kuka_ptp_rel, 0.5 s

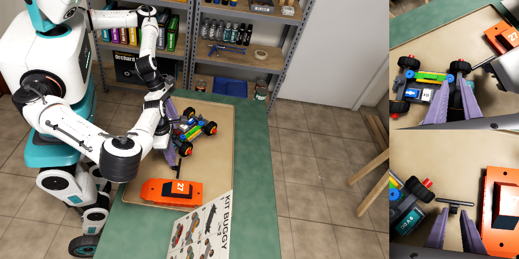R joints 97 47 -115 123 -113 72 96, 426 -204 61, 25 -7 -96, -25 -97 0, 25. L joints 90 13 -97 110 -119 70 67, 446 -81 136, 40 -29 -87, -58 -81 0, 22. Torso joints 390. Base. Camera 334 -836 901, 17 67 -72, 98 -15 9

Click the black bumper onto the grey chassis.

R: PTP_REL {A1 -4.89, A2 -1.08, A3 -1.65, A4 -2.15, A5 -5.88, A6 -2.80, A7 1.90}
R: GRIP(0.0)
